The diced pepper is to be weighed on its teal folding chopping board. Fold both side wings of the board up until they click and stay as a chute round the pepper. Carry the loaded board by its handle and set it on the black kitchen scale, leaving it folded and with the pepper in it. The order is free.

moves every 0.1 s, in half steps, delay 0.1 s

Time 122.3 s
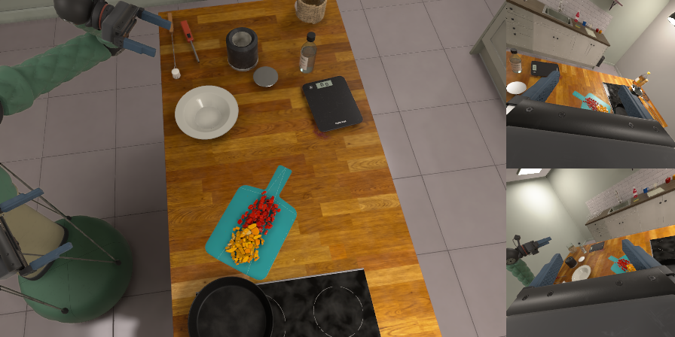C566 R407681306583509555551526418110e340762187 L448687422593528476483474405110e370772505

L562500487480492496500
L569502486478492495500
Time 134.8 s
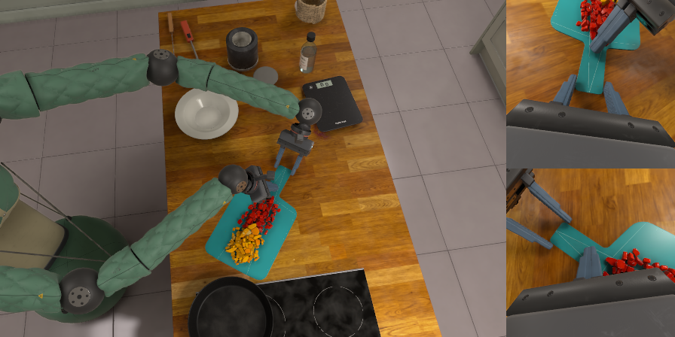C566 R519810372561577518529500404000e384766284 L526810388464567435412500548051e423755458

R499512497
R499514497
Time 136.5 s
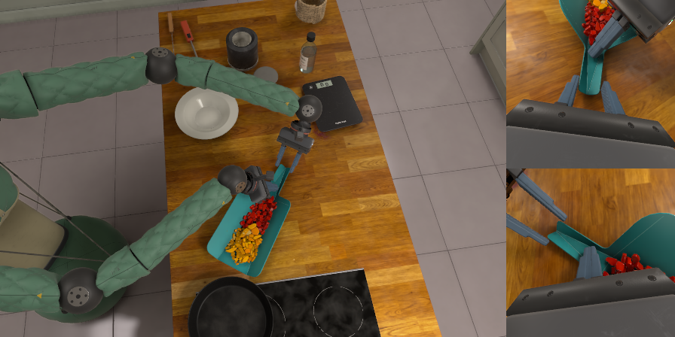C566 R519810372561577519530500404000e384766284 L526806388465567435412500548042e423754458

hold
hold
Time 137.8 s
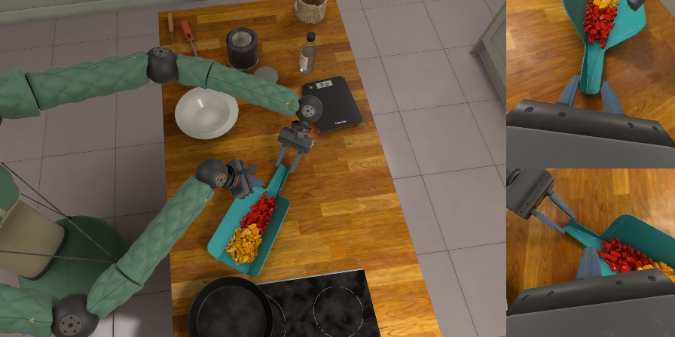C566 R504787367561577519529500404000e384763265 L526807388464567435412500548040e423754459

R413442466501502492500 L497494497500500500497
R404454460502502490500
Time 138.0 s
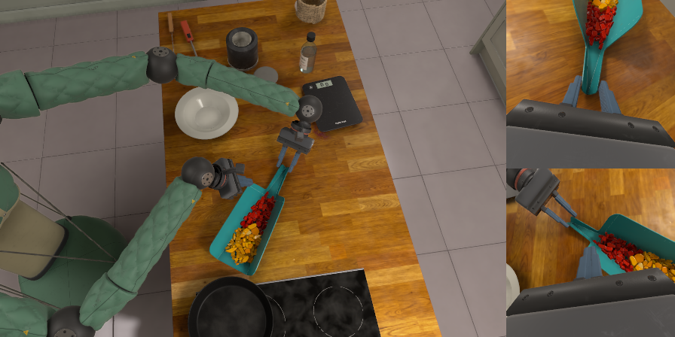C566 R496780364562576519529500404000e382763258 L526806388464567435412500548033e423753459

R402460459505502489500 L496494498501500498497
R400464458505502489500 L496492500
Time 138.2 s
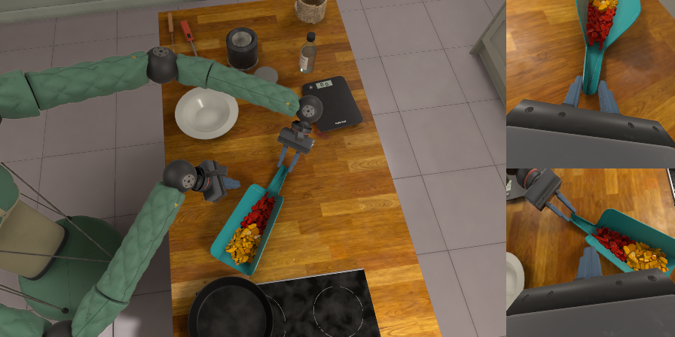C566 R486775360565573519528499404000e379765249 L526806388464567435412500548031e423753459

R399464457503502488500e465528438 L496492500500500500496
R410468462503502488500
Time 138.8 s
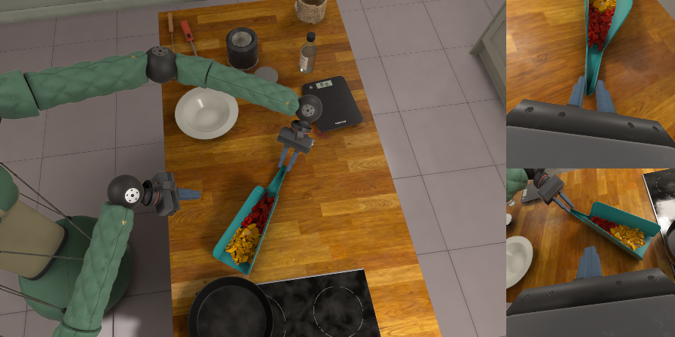C566 R460766349574565520526500403000e369770230 L525805388464567435412500548021e423753459

hold
hold
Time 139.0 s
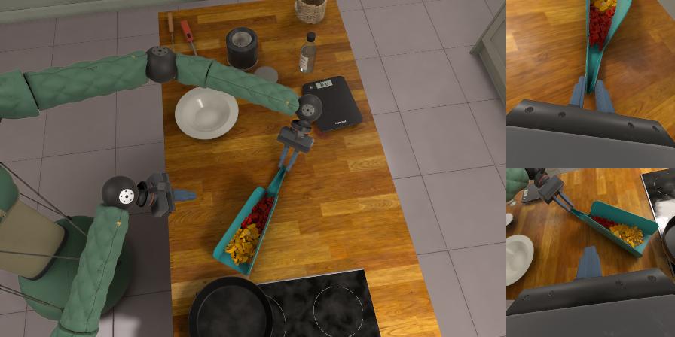C566 R458765349574564520526500403000e369770229 L526805388465567435412500547019e423753460

hold
R496496498 L494494498
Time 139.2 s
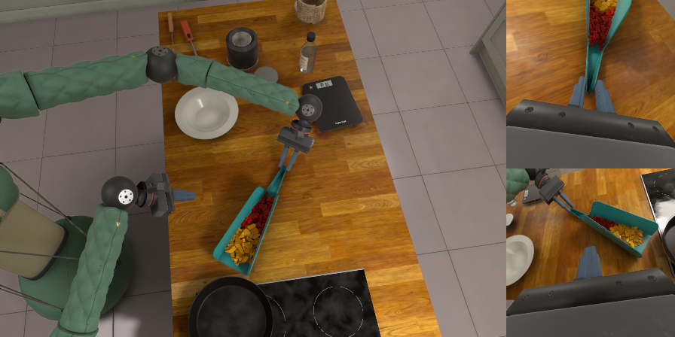C566 R458765349574564520526500403000e369771229 L526805388465567435412500547019e423753459

hold
L496496500
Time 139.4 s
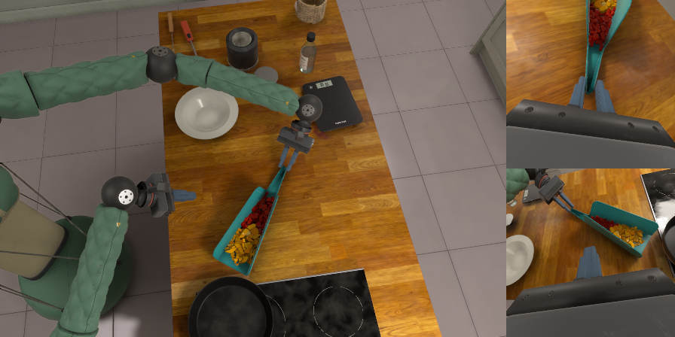C566 R458765349574564520526500403000e369771229 L526805388465567435412500547019e423753460

hold
hold
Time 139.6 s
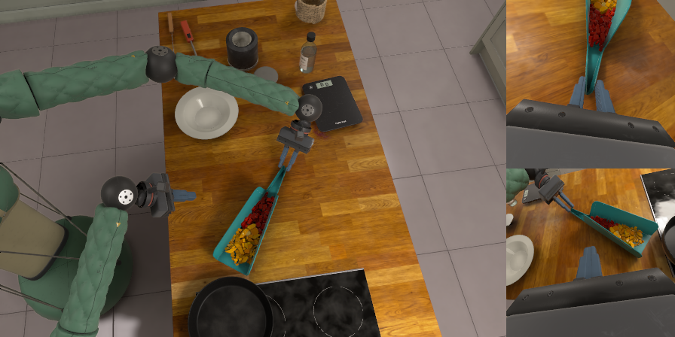C566 R458765348574564520526500403000e369771228 L526805388465567435412500547019e423753460

hold
hold
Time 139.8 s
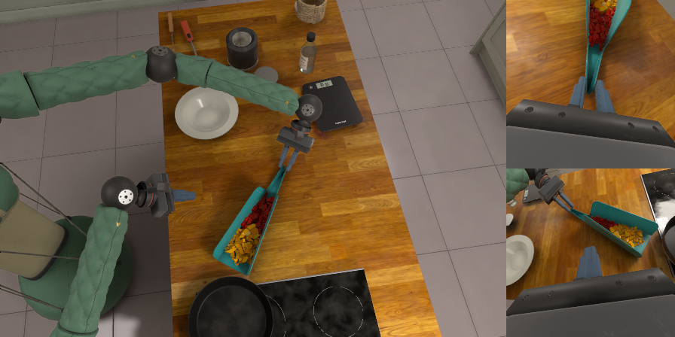C566 R458765349574564520526500403000e369771229 L526805388465567435412500547019e423753460

hold
hold
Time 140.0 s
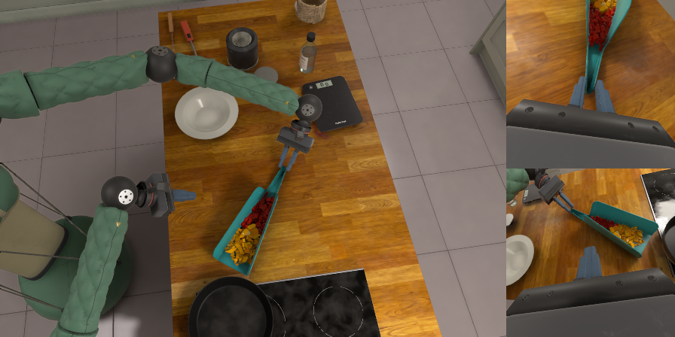C566 R458765349574564520526500403000e369771229 L526805388465567435412500547019e423753460

hold
hold
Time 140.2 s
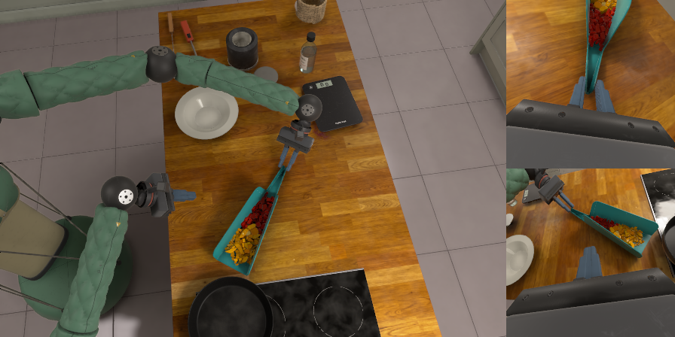C566 R458765349574564520526500403000e369771229 L526805388465567435412500547019e423753460

hold
hold
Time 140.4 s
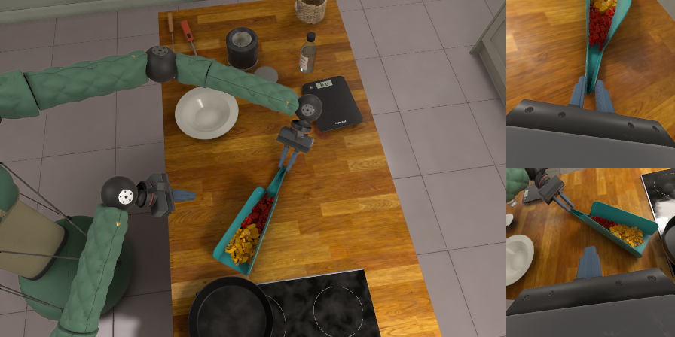C566 R458765349574564520526500403000e369771229 L526805388465567435412500547019e423753460

hold
L496496498500500500533
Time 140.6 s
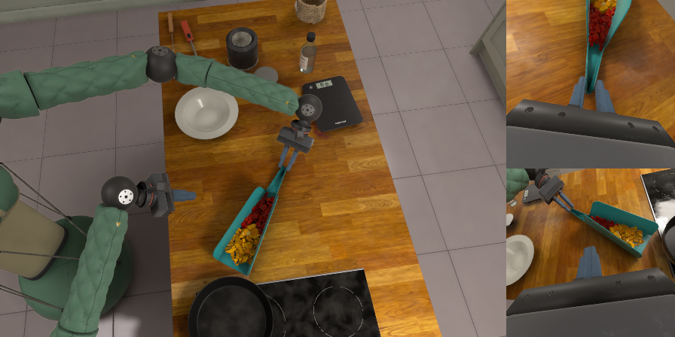C566 R458765349574564520526500403000e369771229 L526805388465567435412500547019e423753460

hold
hold
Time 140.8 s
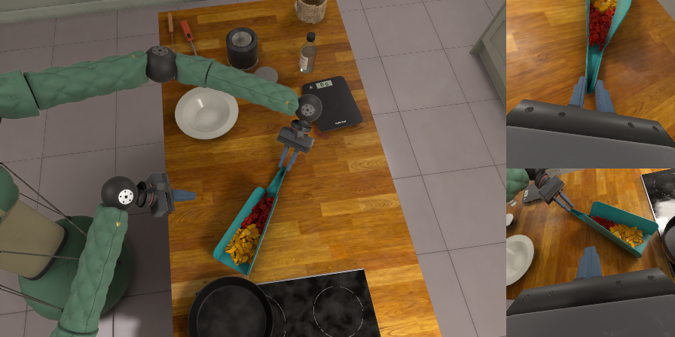C566 R458765349574564520526500403000e369771229 L526805388465567435412500547019e423753460

hold
hold
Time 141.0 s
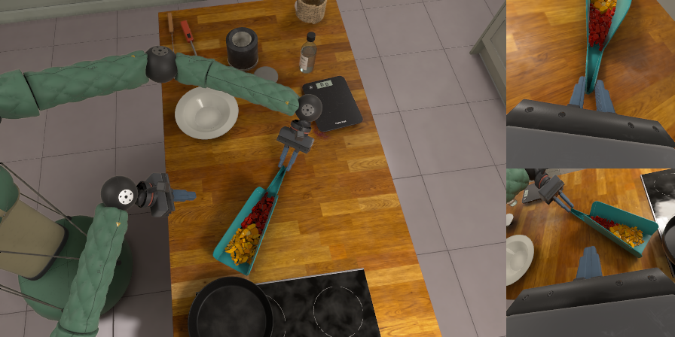C566 R458765349574564520526500403000e369771229 L526805388465567435412500547019e423753460

hold
hold
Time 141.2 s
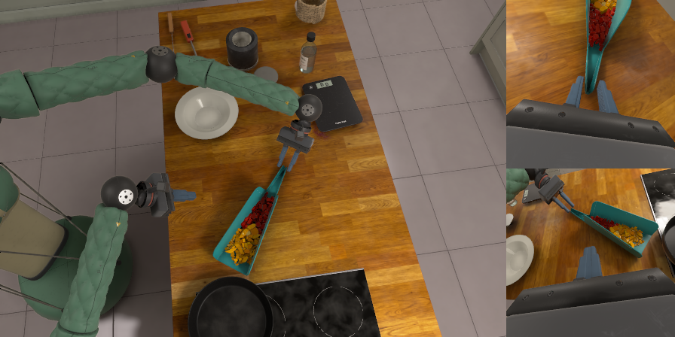C566 R458765349574564520526500403000e369771229 L526805388465567435412500547038e423753460

hold
hold
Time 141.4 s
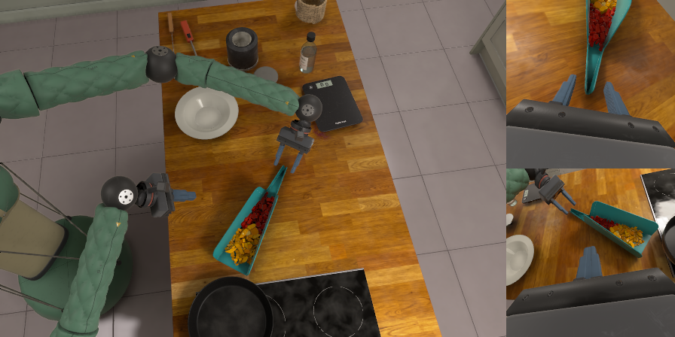C566 R458765349574564520526500403000e369771229 L526805388465567435412500547052e423753460

L493496495503500499500
L491498490503500497500
L486502481509500495500
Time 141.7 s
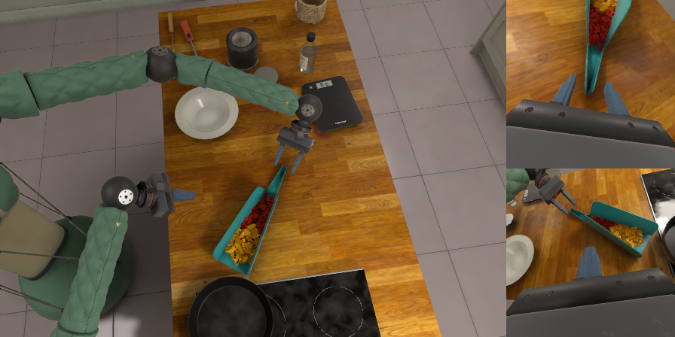C566 R458765349574564520526500403000e369771229 L525805388465568435412499547052e423753460

L482506471514500493500
L477508458517500490500
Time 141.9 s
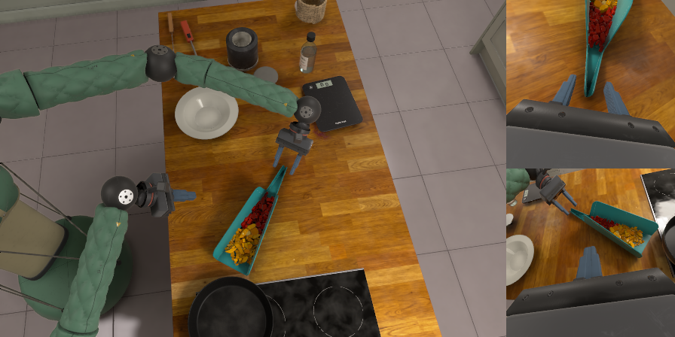C566 R458765349574564520526500403000e369771229 L524806386466570437412500547052e422753461

L473510452520500489500
L472510453520500489500
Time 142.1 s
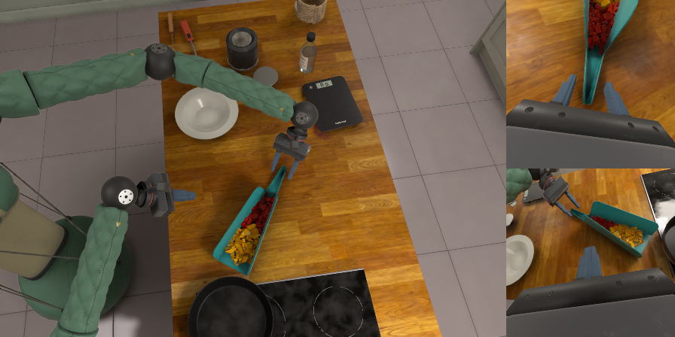C566 R458765349574564520526500403000e369771228 L522807382468575441412500547052e422752462

L475510457520500489500
L479506467517500490500
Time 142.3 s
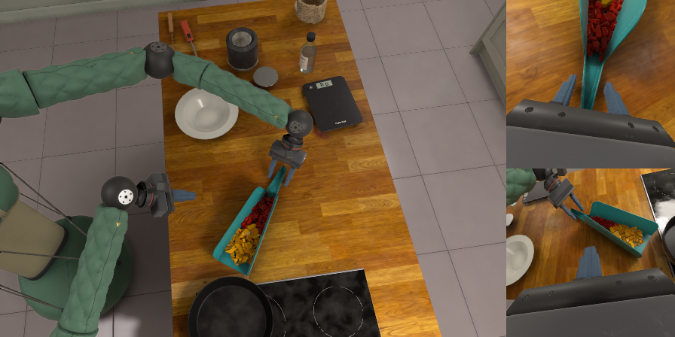C566 R458765348574564520526500403000e369771228 L519809377471580447412500547052e421751463

L484506476511500494500
L489504485506500496500
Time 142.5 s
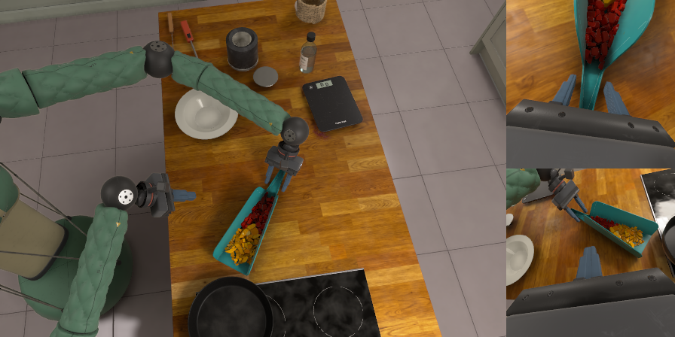C566 R458765349574564520526500403000e369771229 L518810373474584453412500547052e421751463

L493502491503500497500
L495498496503500499500
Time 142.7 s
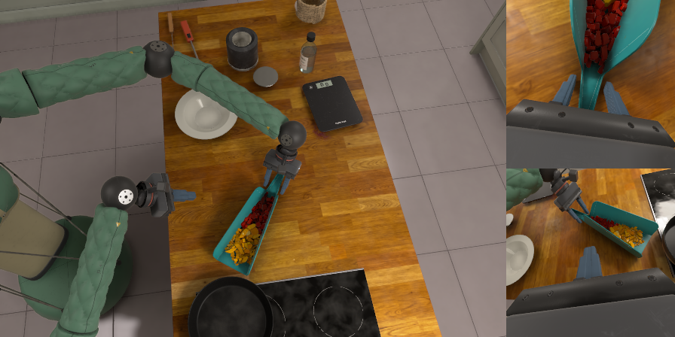C566 R458765349574564520526500403000e369771229 L517811372476586455412500547052e421751463

hold
hold
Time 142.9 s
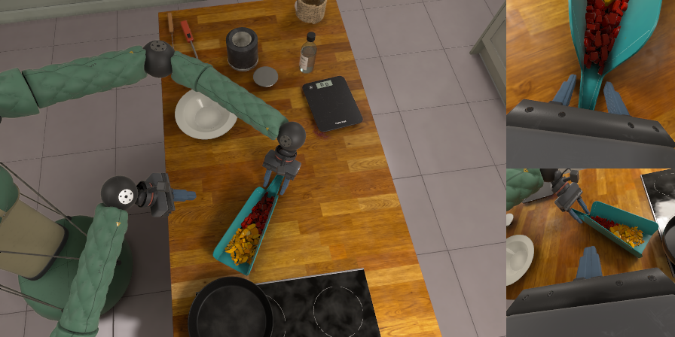C566 R458765349574564520526500403000e369771229 L517811371476587456412500547052e422750463

L496498498500500500484
hold
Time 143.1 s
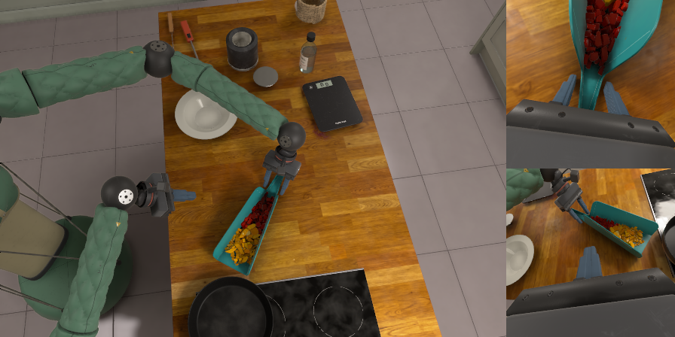C566 R458765349574564520526500403000e369771229 L517811371476587456412500547052e422750463

hold
hold
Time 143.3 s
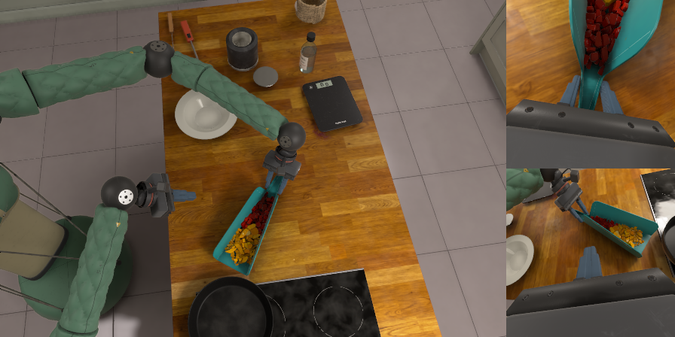C566 R458765348574564520526500403000e369771229 L517811371476587456412500547038e422750463

L496498498500502500490
L496498498500502500490
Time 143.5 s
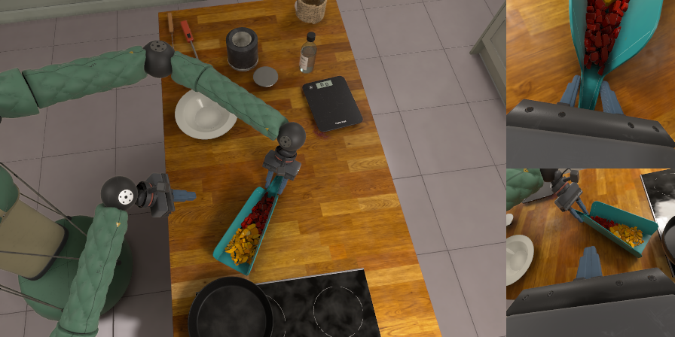C566 R458765348574564520526500403000e369771229 L517811371476587456412500547038e422750463

L496498498500500500490
hold
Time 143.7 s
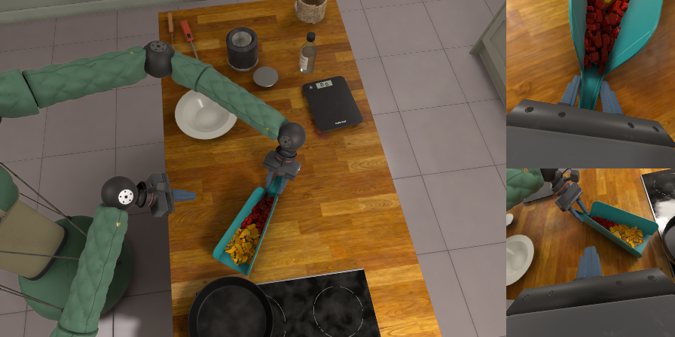C566 R458765349574564520526500403000e369771229 L517811371476587456412500547037e422750463

hold
hold
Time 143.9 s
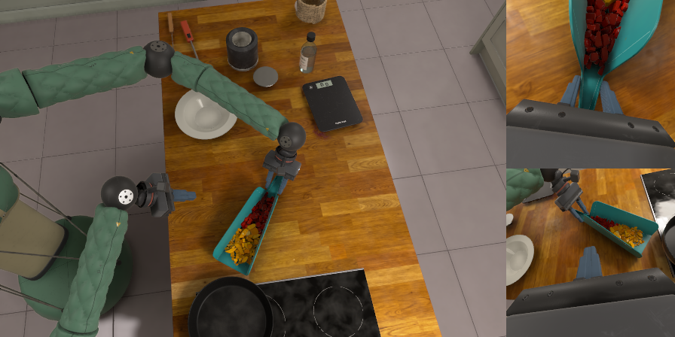C566 R458765349574564520526500403000e369771229 L517811371476587456412500547037e422750463

hold
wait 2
L496496498497500501500
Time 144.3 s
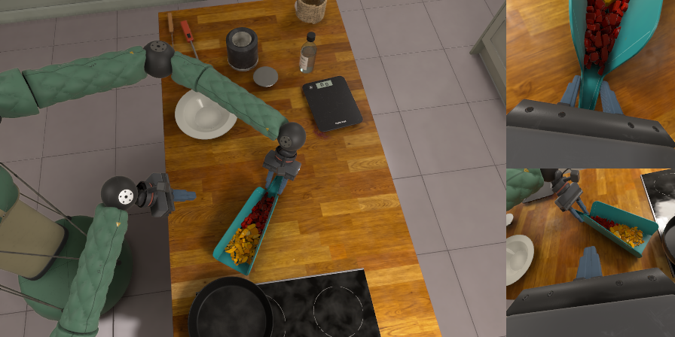C566 R458765349574564520526500403000e369771229 L517811371476587456412500547037e422750463

L496494498495500502500
L496490498489500506500
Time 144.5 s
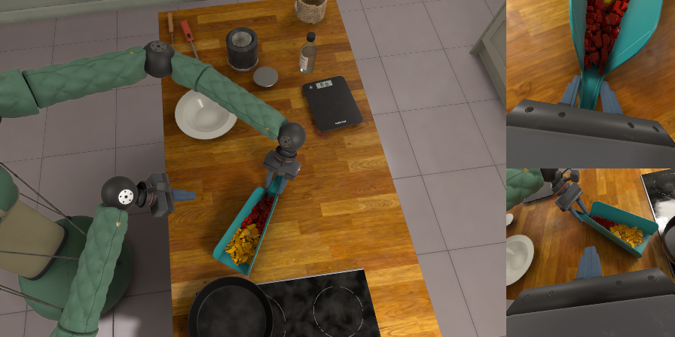C566 R458765349574564520526500403000e369771229 L517811371476586456412500547037e422751463

L496488498484500508500
L496486498478500510500
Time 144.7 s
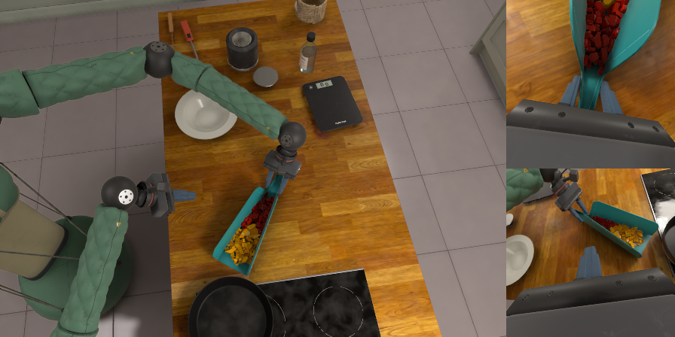C566 R458765349574564520526500403000e369771229 L516811371474584453412500547037e421751463

L496486498475500513500
L496488498472500514500
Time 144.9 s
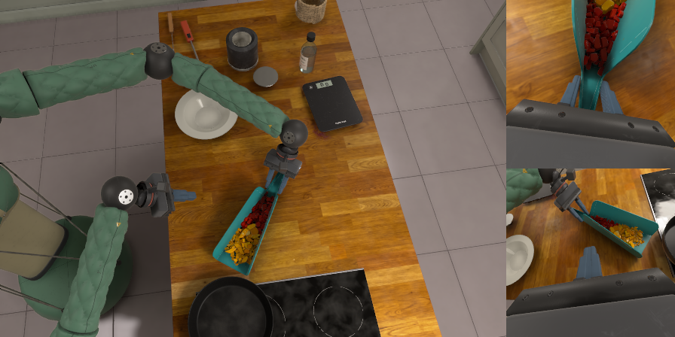C566 R458765349574564520526500403000e369770229 L516810371471580447412500548037e421753463

L496492498474500515500
L496492498478500512500
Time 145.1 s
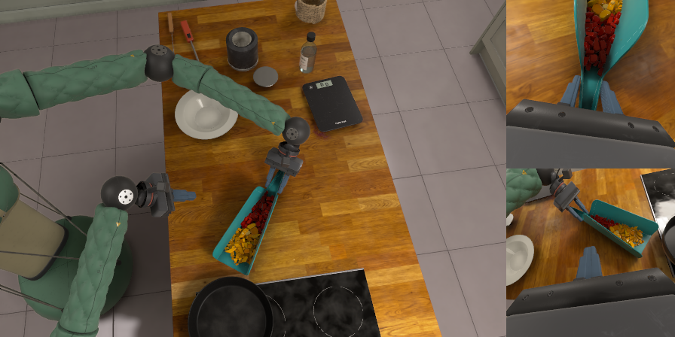C566 R458765349574564520526500403000e369770229 L516809371467573440412500548037e421755462

L495494496480500511500
L496492498484500508500
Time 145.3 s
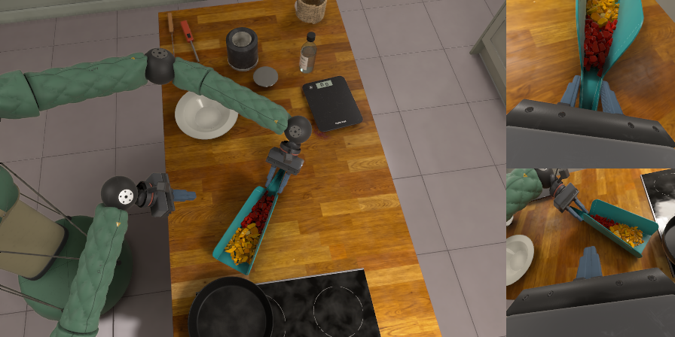C566 R458765349574564520526500403000e369770229 L516809371464566434412500548037e421757461

L496492498486500507500
L496486498489500506500
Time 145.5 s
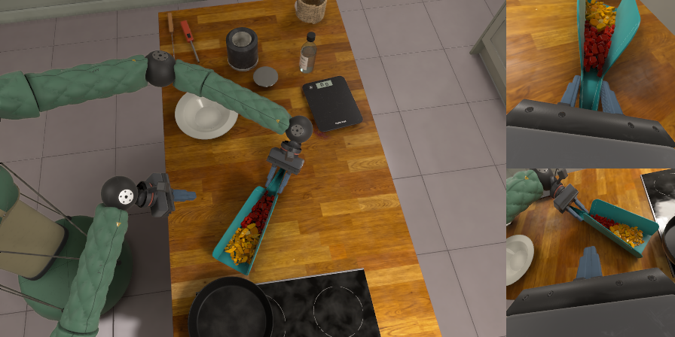C566 R458765349574564520526500403000e369770229 L516809371462561430412500548037e421759460

L496478498489500506500
L496476498492500503500
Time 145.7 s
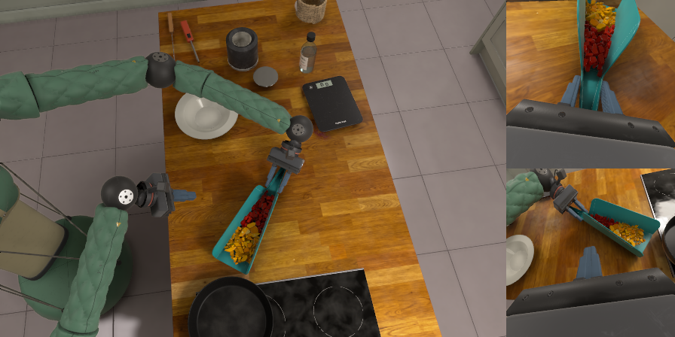C566 R458765349574564520526500403000e369770229 L516808370461557428412500548037e421760459

L496476498492500503500
L496476498
